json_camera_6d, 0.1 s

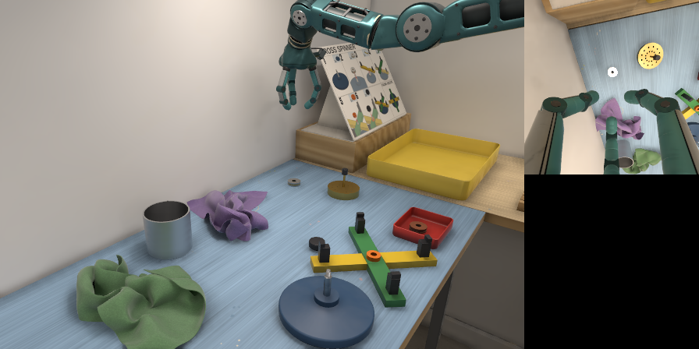R 92 -194 1085, 0 92 39, 19 39 -90, 44, tips 0 -30 153, 26 15 152, -27 15 153. Camera 487, 0 -92 -39
{"arm": {"position": [0.092, -0.194, 1.085], "rotation": [0.981, -0.075, 0.176, 0.192, 0.386, -0.903], "gripper": 0.044, "thumb": [0.000, -0.030, 0.153], "index": [0.026, 0.015, 0.152], "middle": [-0.027, 0.015, 0.153]}}

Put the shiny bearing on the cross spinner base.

{"arm": {"position": [0.092, -0.177, 1.092], "rotation": [0.981, -0.075, 0.176, 0.192, 0.385, -0.903], "gripper": 0.044, "thumb": [0.000, -0.030, 0.153], "index": [0.026, 0.015, 0.152], "middle": [-0.027, 0.016, 0.152]}}
